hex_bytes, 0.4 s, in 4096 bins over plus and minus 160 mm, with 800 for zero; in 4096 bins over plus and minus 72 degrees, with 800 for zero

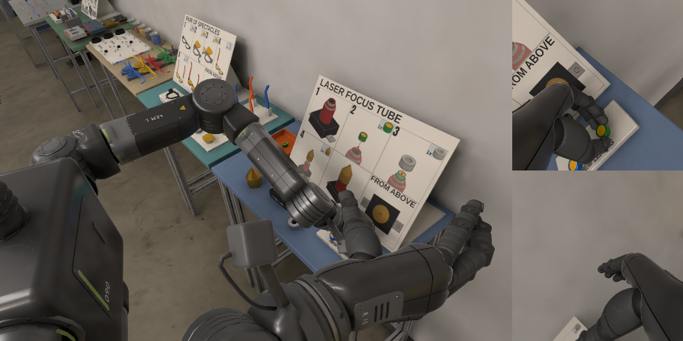R 111 285 241, 36 18 92, 93 -6 -35, 96, tips 15 -12 123, 21 106 124, 4 106 125, -13 107 122, -28 104 102. L 132 728 504, 0 100 -1, -93 0 -37, 15, tips 14 -30 125, 24 -60 126, 7 -60 125, -10 -41 66, -21 -39 59. Base. Camera 756, -10 66 74, 99 14 0

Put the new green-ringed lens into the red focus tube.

8008008008008008000008008008008008008008008008008008008008008008008017FE7E1800800800FFF81278A7DA7EF8327E47FA82B7EF8008007CA8047FF7E4800800800
